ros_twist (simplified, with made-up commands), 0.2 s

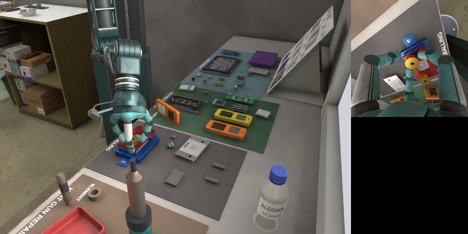R 389 118 66, 0 0 -100, -100 -8 0, 44, tips 0 -31 152, 26 15 152, -26 15 152. Base. Camera 982 251 518, -85 -2 -53, -2 100 0

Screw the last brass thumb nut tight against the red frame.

twist: {linear: {x: 0.017, y: 0.032, z: 0.002}, angular: {x: 0.00, y: 0.00, z: 0.00}}
gripper: {position: 0.044}
thumb: {thumb_x: 0.000, thumb_y: 0.000, thumb_z: 0.000}
index: {index_x: 0.000, index_y: 0.000, index_z: 0.000}
middle: {middle_x: 0.000, middle_y: 0.000, middle_z: 0.000}
cmd_vel: {linear: {x: 0.000, y: 0.000}, angular: {z: 0.00}}
